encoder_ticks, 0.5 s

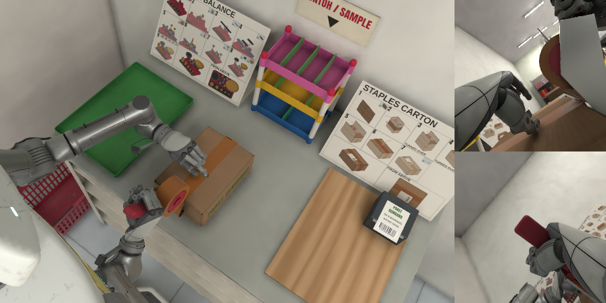R joints 7 13 -84 104 61 70 1, 349 130 1105, 49 79 37, 64 -61 47, 0, tips 23 62 110, 21 40 76, 6 36 74, -10 32 71. L joints 16 25 -16 82 116 -71 -89, 530 79 960, 4 -79 -62, -2 62 -79, 29, tips 14 -20 133, 16 -84 136, 7 -47 80, -11 -44 71. Torso joints 927. Base. Camera 123 -284 2024, 42 28 -86, 64 -76 6
2127,2197,1098,3236,2742,2846,2063,0,23,62,110,21,40,76,6,36,74,-10,32,71,2233,2327,1863,2985,3372,1235,1041,29,14,-20,133,16,-84,136,7,-47,80,-11,-44,71,927,0,0,2048

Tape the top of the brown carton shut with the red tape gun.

2102,2210,1049,3236,2648,2886,2053,0,24,66,107,23,52,57,7,49,67,-10,46,57,2231,2324,1863,2974,3373,1230,1034,48,11,-2,132,16,-84,136,7,-47,80,-11,-44,71,927,0,0,2048
